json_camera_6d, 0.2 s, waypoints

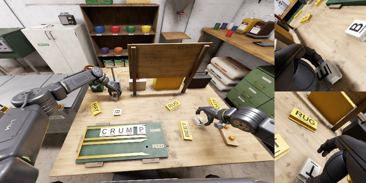R 368 153 521, 0 69 72, -15 -71 69, 56, tips 13 5 104, 20 74 105, 5 74 105, -8 34 55, -18 33 50. L -161 27 670, 0 68 73, -99 -8 8, 38, tips 13 -13 104, 20 -64 105, 5 -64 105, -8 -34 53, -17 -33 48. Base. Camera 538, 0 -69 -72
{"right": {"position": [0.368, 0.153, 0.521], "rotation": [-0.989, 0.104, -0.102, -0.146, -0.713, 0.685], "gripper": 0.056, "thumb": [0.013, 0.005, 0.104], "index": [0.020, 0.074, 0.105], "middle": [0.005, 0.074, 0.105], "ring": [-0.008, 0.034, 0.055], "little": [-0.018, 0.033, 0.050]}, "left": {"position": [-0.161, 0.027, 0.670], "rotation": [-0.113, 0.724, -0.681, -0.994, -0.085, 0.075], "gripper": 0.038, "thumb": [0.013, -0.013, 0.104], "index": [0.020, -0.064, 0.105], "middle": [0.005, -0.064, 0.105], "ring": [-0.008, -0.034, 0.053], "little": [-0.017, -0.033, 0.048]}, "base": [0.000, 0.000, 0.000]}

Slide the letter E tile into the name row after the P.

{"right": {"position": [0.369, 0.154, 0.520], "rotation": [-0.988, 0.112, -0.108, -0.155, -0.713, 0.684], "gripper": 0.056, "thumb": [0.013, 0.005, 0.104], "index": [0.020, 0.074, 0.105], "middle": [0.005, 0.075, 0.105], "ring": [-0.009, 0.034, 0.055], "little": [-0.018, 0.033, 0.050]}, "left": {"position": [-0.147, 0.002, 0.623], "rotation": [-0.114, 0.723, -0.681, -0.993, -0.085, 0.077], "gripper": 0.024, "thumb": [0.015, -0.043, 0.096], "index": [0.019, -0.048, 0.102], "middle": [0.004, -0.048, 0.100], "ring": [-0.008, -0.034, 0.051], "little": [-0.017, -0.033, 0.047]}, "base": [0.000, 0.000, 0.001]}
